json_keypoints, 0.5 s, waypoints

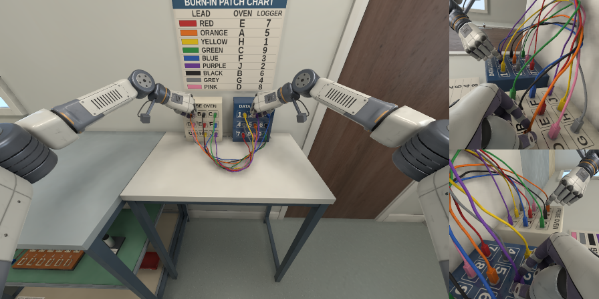R 758 -143 156, 71 6 -71, -9 100 -1, 3, tips 15 34 125, 16 61 127, 6 44 72, -10 41 64, -21 40 58. L 756 147 154, 70 -9 -71, 12 99 0, 0, tips 17 -36 124, 16 -57 125, 7 -43 68, -10 -41 60, -21 -39 55. Base. Head 0 34. Camera 139 0 399, 83 0 -56, 0 -100 0
{"right": {"points": [673.7, -149.9, 240.3, 759.4, -154.5, 155.6, 757.4, -131.5, 155.5], "thumb": [15.1, 34.3, 125.1], "index": [15.8, 60.7, 126.8], "middle": [6.5, 44.0, 72.4], "ring": [-10.0, 40.7, 64.1], "little": [-21.4, 39.5, 58.0]}, "left": {"points": [671.2, 157.6, 238.2, 756.9, 157.1, 153.6, 754.5, 137.3, 153.7], "thumb": [16.8, -36.0, 124.3], "index": [16.3, -56.6, 125.0], "middle": [6.6, -43.3, 68.3], "ring": [-9.9, -41.1, 60.4], "little": [-21.2, -39.3, 54.6]}, "base": [0.0, 0.0, 0.000], "head": [0.001, 0.599]}

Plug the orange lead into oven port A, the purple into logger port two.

{"right": {"points": [674.1, -148.8, 240.4, 759.7, -156.3, 155.5, 757.5, -128.7, 155.4], "thumb": [15.1, 30.5, 124.9], "index": [15.6, 63.0, 125.3], "middle": [6.5, 44.1, 73.4], "ring": [-10.0, 40.7, 66.3], "little": [-21.1, 39.5, 58.1]}, "left": {"points": [671.6, 157.9, 238.5, 757.8, 161.4, 153.9, 754.6, 134.1, 154.0], "thumb": [14.8, -30.0, 124.3], "index": [15.5, -62.6, 125.4], "middle": [6.6, -43.2, 74.3], "ring": [-10.0, -40.7, 65.7], "little": [-21.5, -39.2, 59.6]}, "head": [-0.001, 0.600]}
